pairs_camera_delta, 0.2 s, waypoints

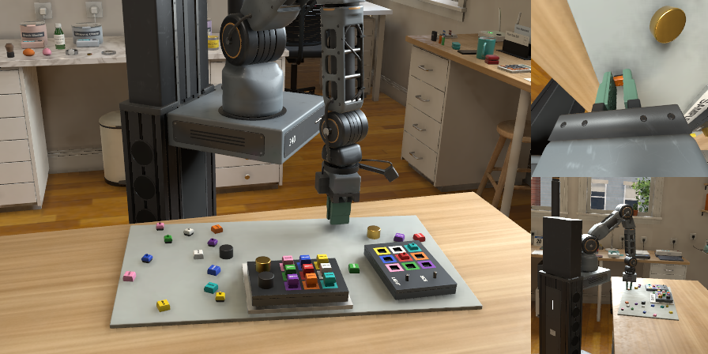R 148 79 1280, -1 93 38, 18 38 -91, 14. Base. Camera 1392, 1 -92 -38

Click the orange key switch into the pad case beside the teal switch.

position x=+9 y=-17 z=-18 grip=-14 | base forward=+0 left=+0 turn_left=-0.1
